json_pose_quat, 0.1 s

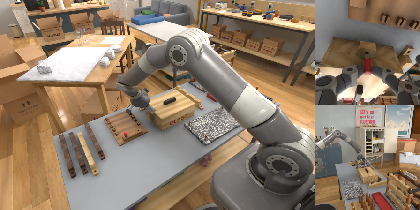R 708 61 123, 12 -47 -87, 99 16 5, 14, tips 0 -19 176, 30 101 173, 0 18 178, -30 108 170. Base. Camera -1 450 784, 67 -42 -62, -55 -83 -3
{"arm": {"position": [0.708, 0.061, 0.123], "rotation": [0.206, 0.634, 0.732, -0.142], "gripper": 0.014, "thumb": [0.000, -0.019, 0.176], "index": [0.030, 0.101, 0.173], "middle": [0.000, 0.018, 0.178], "ring": [-0.030, 0.108, 0.170]}, "base": [0.000, 0.000, 0.000]}

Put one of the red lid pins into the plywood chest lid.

{"arm": {"position": [0.708, 0.061, 0.119], "gripper": 0.000, "thumb": [0.000, -0.015, 0.174], "middle": [0.000, 0.011, 0.175], "ring": [-0.030, 0.107, 0.171]}}
